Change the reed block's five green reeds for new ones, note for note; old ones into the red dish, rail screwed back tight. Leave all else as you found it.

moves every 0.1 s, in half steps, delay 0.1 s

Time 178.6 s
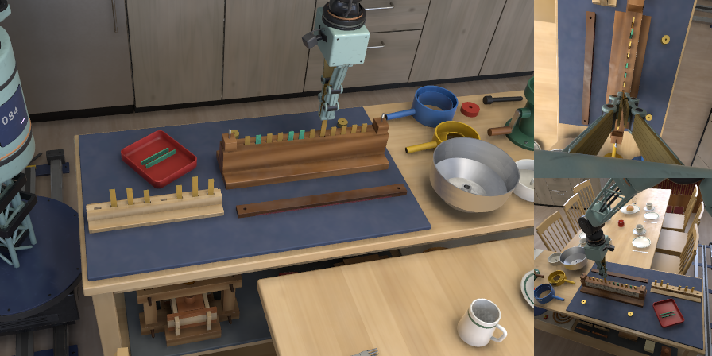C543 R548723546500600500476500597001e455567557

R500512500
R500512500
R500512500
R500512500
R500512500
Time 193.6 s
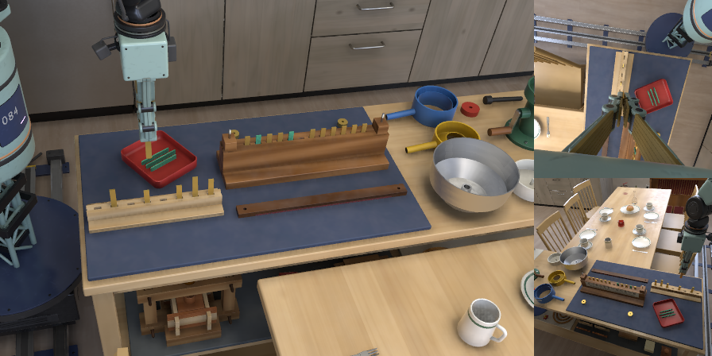C543 R456705501499600499476501597001e398525536

R609502556
R608502558
R606502557
R606502557
R606504557
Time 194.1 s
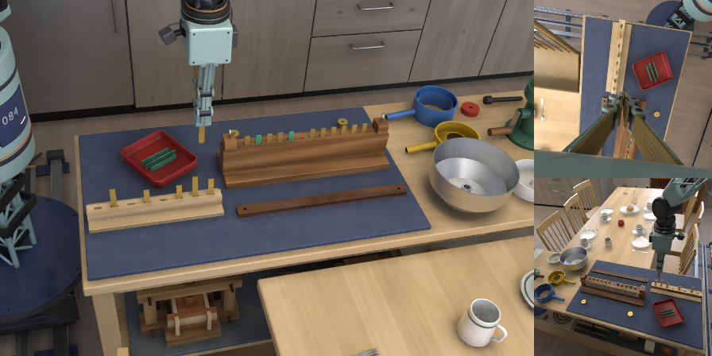C543 R483705515498600499475500597001e413532543

R609504556
R606504557
R608502558
R606504557
R607504555
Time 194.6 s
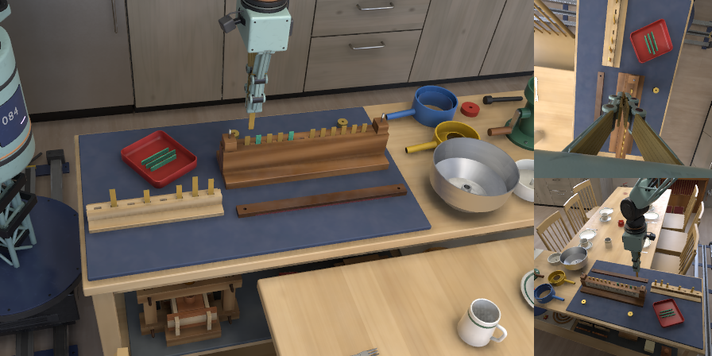C543 R510705530498600499476500597001e428541550

R607504555
R599508552
R578524543
R554546529
R528564515
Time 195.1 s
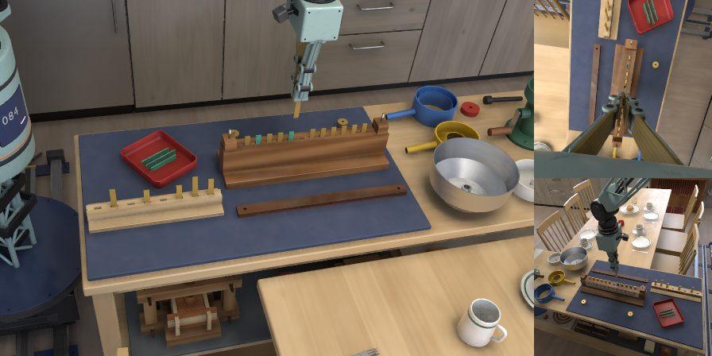C543 R533708542498600500475500597001e442553556

R509574506
R502564500
R498546500
R500522500
hold
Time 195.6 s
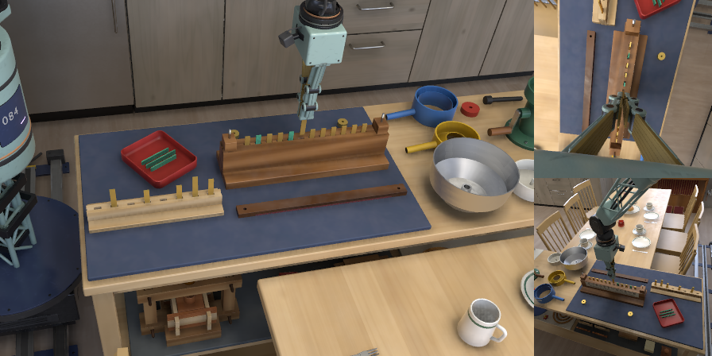C543 R536722543500600500475500597001e448559555

hold
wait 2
R498506500
R498510502
R500512500
R500512500
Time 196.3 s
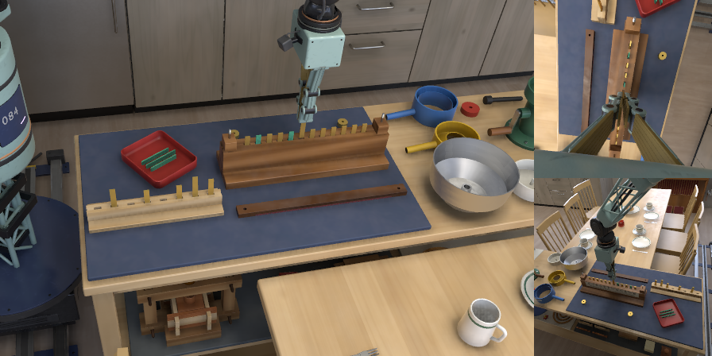C543 R535724543500600500475500597001e449560555

R500512500
R500512500
R500510500
R500512500
R500512500
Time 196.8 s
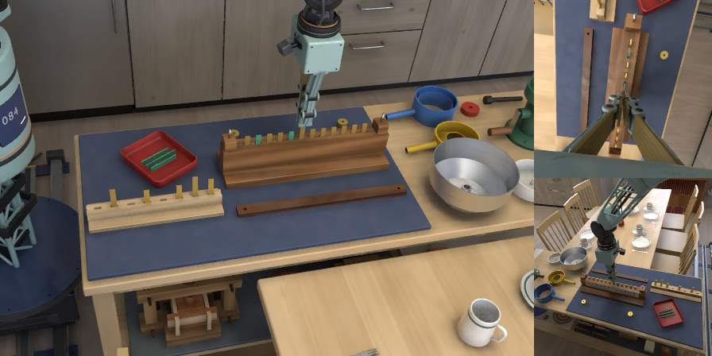C543 R535727543500600500475500597001e450561555

R500512500
R500510500
R500512500
R500512500
R500512500
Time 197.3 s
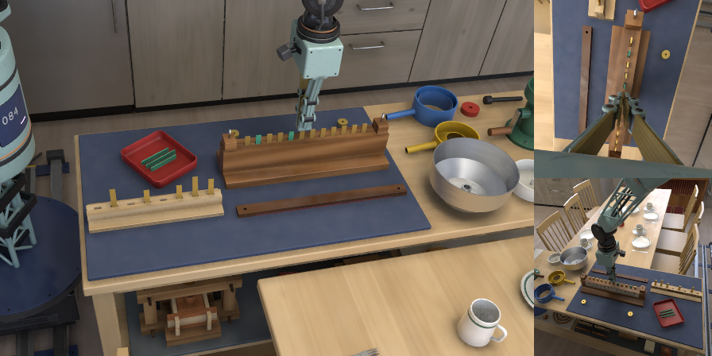C543 R535730543500600500475500597001e452563554

R500512500
R500512500
R500512500
R500512500
R500512500
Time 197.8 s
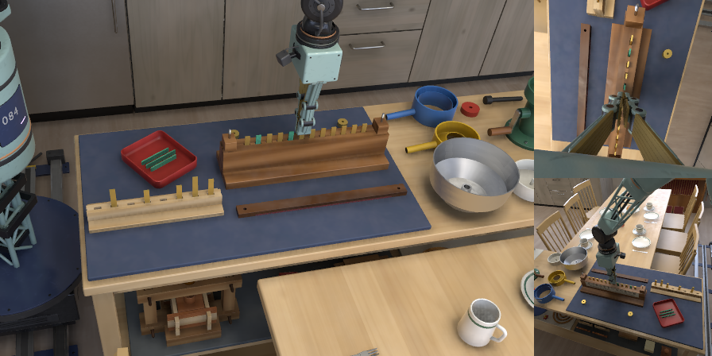C543 R536733543500600500475500597001e453565554

R500512500
R500510500
R500510500
R500512500
R500512500
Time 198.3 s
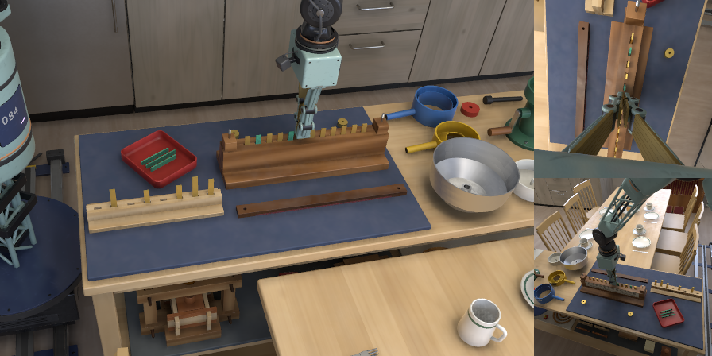C543 R535736543500600500475500597001e454566554

hold
hold
R500502500500500500512
hold
hold
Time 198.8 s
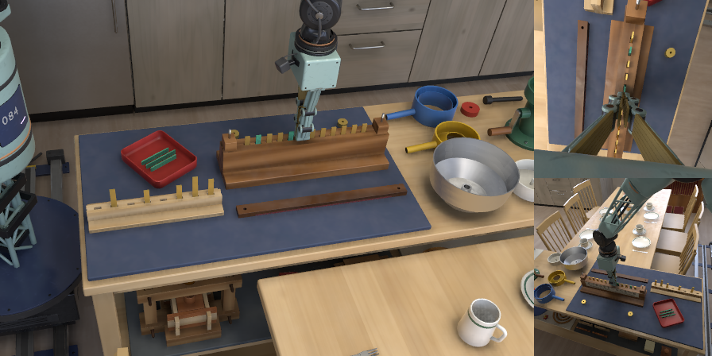C543 R535737543500600500475500597001e455567554

hold
hold
hold
hold
hold
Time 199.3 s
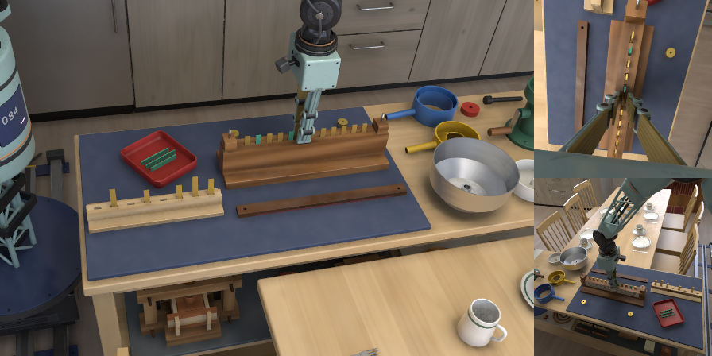C543 R535737543500600500475500597018e455567554

hold
R500476500
R498454500
R490444498
R483456495
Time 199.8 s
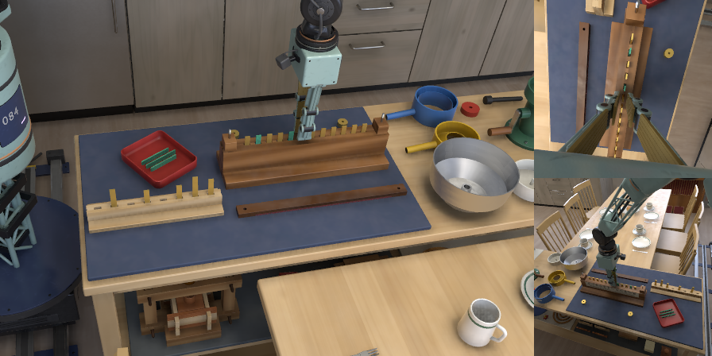C543 R535731543500600500475500597018e451562554

R479478495
R477494494
R479522495
R483540495
R488548496
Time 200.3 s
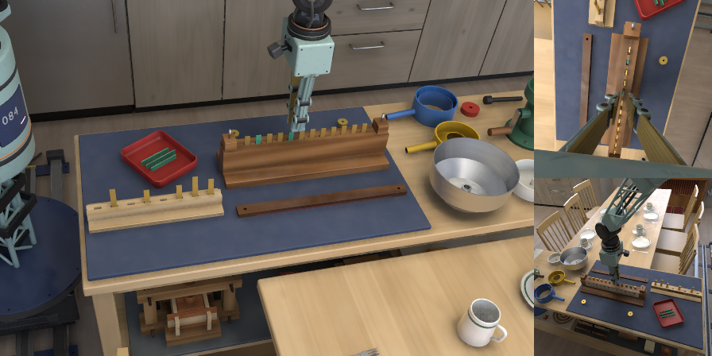C543 R530729542500600500475500597018e449560553

R494546499
R500528500
hold
hold
R500500500500500500482
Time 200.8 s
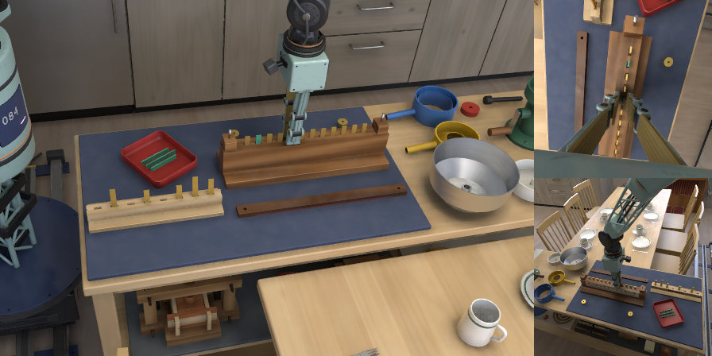C543 R529737541500600500475500597018e452563553

hold
R500500500
hold
hold
hold
